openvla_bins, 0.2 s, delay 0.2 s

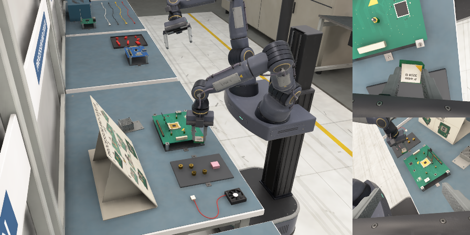R 12 -363 1683, 12 95 -30, -94 20 27, 110. L 97 84 1468, 0 86 52, 100 4 -7, 35. Base. Camera 908, 0 -86 -52

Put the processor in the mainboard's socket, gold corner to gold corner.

128 128 128 128 128 128 255 105 106 151 129 181 161 2 128 128 128
